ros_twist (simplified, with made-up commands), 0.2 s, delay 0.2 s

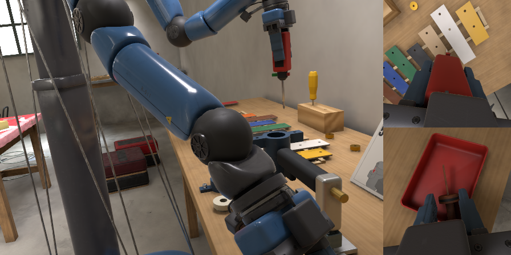R 550 -583 52, 53 -42 -74, -62 -79 0, 35. L 543 83 278, 11 -5 -99, -41 -91 0, 46. Base. Camera 483 -848 328, -23 94 -25, 97 21 -11

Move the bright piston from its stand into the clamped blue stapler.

right_twist: {linear: {x: -0.054, y: 0.100, z: 0.083}, angular: {x: 0.05, y: 0.07, z: 0.10}}
right_gripper: {position: 0.035}
left_twist: {linear: {x: 0.000, y: 0.000, z: 0.000}, angular: {x: 0.00, y: 0.00, z: 0.00}}
left_gripper: {position: 0.036}
cmd_vel: {linear: {x: 0.000, y: 0.000}, angular: {z: 0.00}}
